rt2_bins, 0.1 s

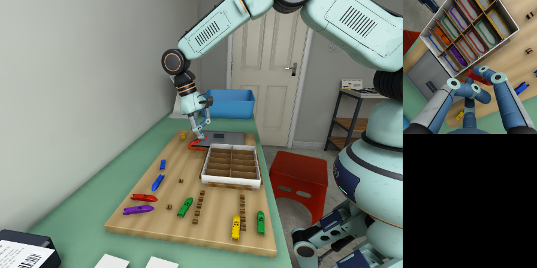R 508 -1 926, -33 -2 -94, 87 39 -31, 23, tips 0 27 106, 13 7 150, -15 8 150. Base. Camera 378 592 1181, 21 -90 -39, -97 -22 -2

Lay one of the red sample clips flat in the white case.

0 113 135 125 121 134 109 240 128 128 128 128 128 128 128 128 128 128 128 128
